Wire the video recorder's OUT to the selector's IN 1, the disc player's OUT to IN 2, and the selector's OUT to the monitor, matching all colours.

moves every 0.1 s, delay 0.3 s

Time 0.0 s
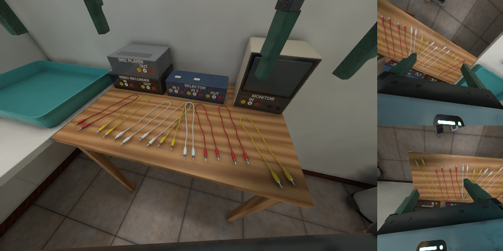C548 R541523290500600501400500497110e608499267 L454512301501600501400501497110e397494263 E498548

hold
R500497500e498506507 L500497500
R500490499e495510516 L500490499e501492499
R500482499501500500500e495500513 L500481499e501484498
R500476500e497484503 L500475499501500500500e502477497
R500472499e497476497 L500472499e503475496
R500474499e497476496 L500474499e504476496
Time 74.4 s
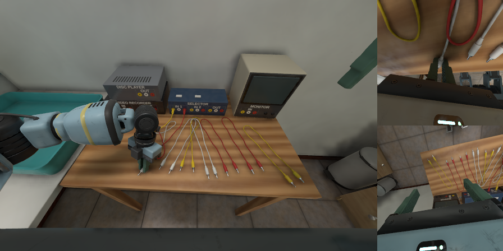C549 R584530295500600500400500501110e631511246 L456619294479591465586500449011e397557285 E500549

L501497500500499500500
L502487501500497500500
L504475506500488500500e498486501
L509469513500474500500e498485501
L513471520500463500500e497488500
L516478523499457500500e498492500
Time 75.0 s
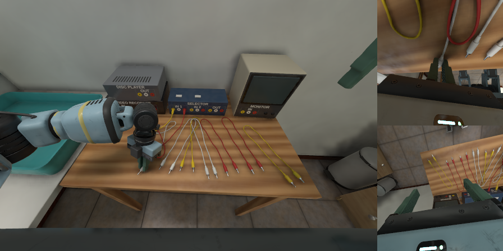C549 R584530295500600500400500501110e631511246 L457614294482591464590500456011e396554285 E500549

L517484524500455499500e497495499
L517489525500455500500e496497498
L516493526500454500500e493499496
L516495526500454500500e493499496
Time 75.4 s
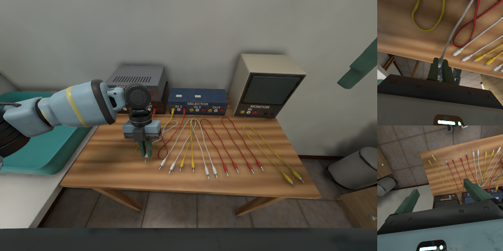C549 R584530295500600500400500501110e631512246 L463604302502591459600500506011e395551285 E500549

L516497526500454500500e493499496
L516497527501454500500e495498497
L514499527501454500500e495497497
L514500527500454500500e497496498
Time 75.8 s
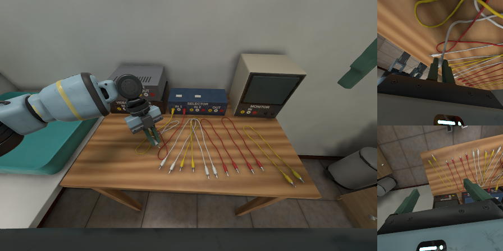C549 R584530295500600500400500501110e631511246 L471601315530591472568500574011e393550283 E500549

L513501527500454500500e501496501
L513501528500454500500e504495503
L512502528500454500500e509495506
L511502528500454500500e513493508
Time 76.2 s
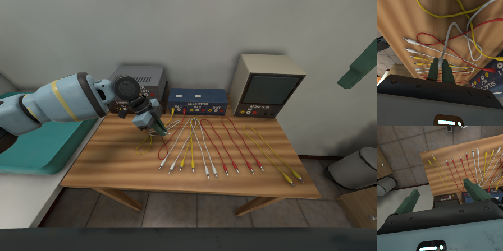C549 R584530295500600500400500501110e632512246 L477601327540591498506500600011e392549283 E500549

L510504528500454500500e519494511
L509506528500454500500e524496513
L509507528500454500500e528498513
L508508529500455500500e534501514
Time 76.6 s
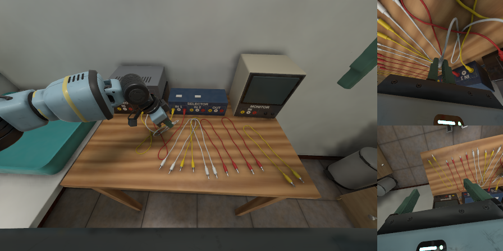C549 R584530295500600501400500501110e632512246 L481602337535592521449500586011e395547285 E500549

L507510530500459500500e539504514
L506513529500465500500e538507511
L504513526500474500500e532507507
L502512520500485500500e523507504
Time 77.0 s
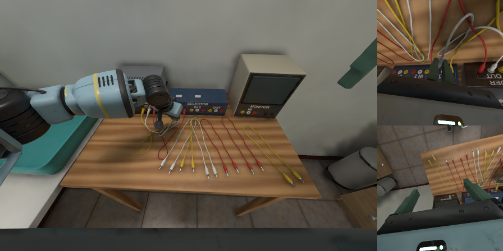C549 R584530295500600500400500501110e631511246 L485605351512592539404500529011e412546292 E500549

L501509513500494500500e513505502
hold
hold
L500499500
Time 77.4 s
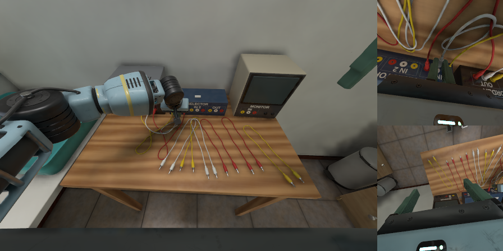C549 R584530295500600500400500501110e631512246 L487610360501592540400500504011e423549295 E500549

hold
L500500502
L501499504
L501499506
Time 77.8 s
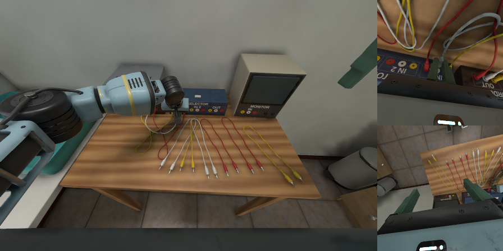C549 R584530295500600500400500501110e631511246 L487610360501592540400500504011e423549295 E500549

L501500505
L500500505501499499500
L500500505
L500500505500500500500
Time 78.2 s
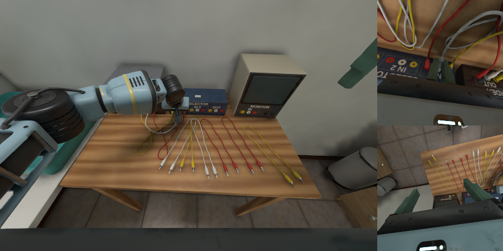C549 R583530295500600500400500501110e631511246 L487610362501592540400500504011e424549295 E500549

L500500506
L500500508
hold
hold
